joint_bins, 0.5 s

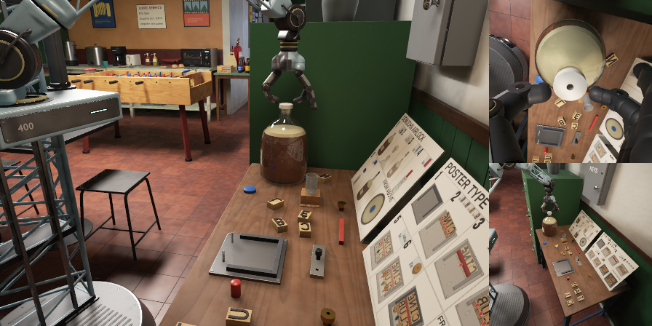R joints -50 46 4 75 -3 58 30, 548 639 287, 0 0 -100, 91 41 0, 48, tips 0 -37 158, 30 94 176, 0 34 160, -30 94 176. Torso joints 578. Camera 983 -486 505, -44 82 -35, 88 47 0

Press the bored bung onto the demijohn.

128 127 128 128 128 129 126 80 128 129 128 128 151 114 128 128 128 128 151 114 128
